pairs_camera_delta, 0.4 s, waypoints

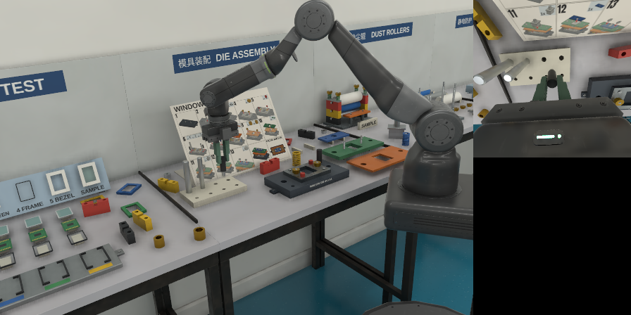R -47 4 1375, 7 93 35, 84 -24 48, 19. Base. Camera 600, -7 -93 -35

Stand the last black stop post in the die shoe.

position x=+145 y=-2 z=-47 rotation rx=-0.1 ry=+0.1 rz=-0.3 grip=-19 | base forward=+0 left=+0 turn_left=+0.0
